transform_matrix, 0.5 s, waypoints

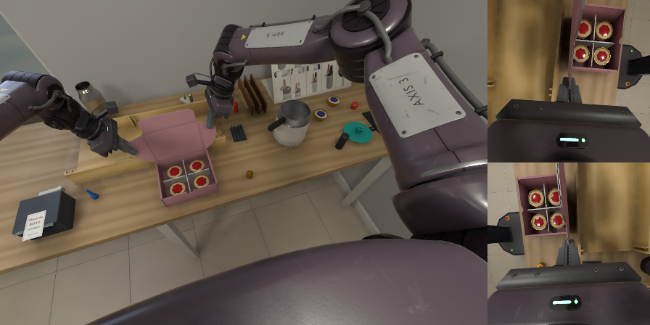R 634 -71 1046, 0 37 -93, 100 2 0, 1. L 630 186 1014, 1 -42 -91, -100 -1 0, 1. Base. Head -18 56. Camera 126 -21 1568, 53 -17 -83, -31 -95 0
right matrix: -0.019 1.000 -0.004 0.634 0.928 0.019 0.373 -0.071 0.373 0.004 -0.928 1.046; gripper: 0.001
left matrix: 0.012 -1.000 0.009 0.630 -0.907 -0.015 -0.421 0.186 0.421 -0.003 -0.907 1.014; gripper: 0.001
base: 0.000 0.000 0.000
head: -0.315 0.979

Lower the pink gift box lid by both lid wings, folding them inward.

right matrix: 0.332 0.932 0.142 0.619 0.863 -0.361 0.352 -0.069 0.380 0.005 -0.925 1.046; gripper: 0.000
left matrix: 0.353 -0.919 0.176 0.610 -0.835 -0.395 -0.384 0.182 0.422 -0.011 -0.906 1.014; gripper: 0.003
